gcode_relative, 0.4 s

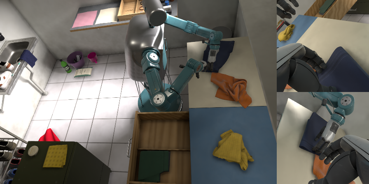R 408 -247 961, 1 0 -100, 54 84 0, 51, tips 15 14 125, 21 79 125, 4 80 125. L 488 -91 843, 0 0 -100, 20 98 0, 45, tips 15 -17 124, 21 -77 125, 4 -77 126. Base. Camera 355 -1178 2121, -25 55 -79, 97 10 -24

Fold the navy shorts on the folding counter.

T1 G91 G1 X0.0 Y0.0 Z0.0 A0.0 B0.0 C0.0 S50.6
T2 G91 G1 X0.7 Y0.3 Z-5.7 A0.0 B0.0 C0.0 S44.8
